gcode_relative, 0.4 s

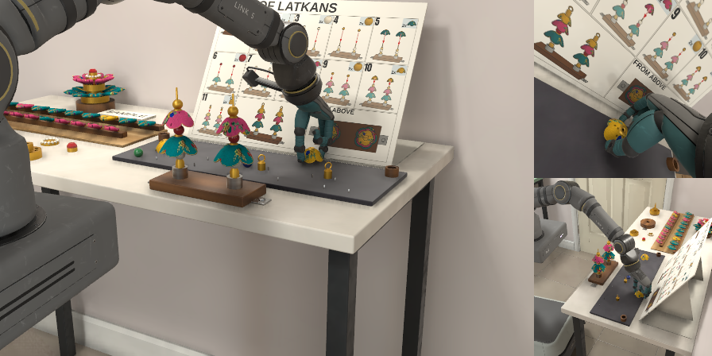R 649 -177 20, -10 5 -99, 90 -43 -11, 23, tips 13 13 104, 13 62 105, 5 37 60. Camera -422 -512 344, 89 35 -31, 36 -93 0

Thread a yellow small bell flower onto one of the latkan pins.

G91 G1 X-31.4 Y3.7 Z56.1 A0.0 B0.0 C0.0 S8.4
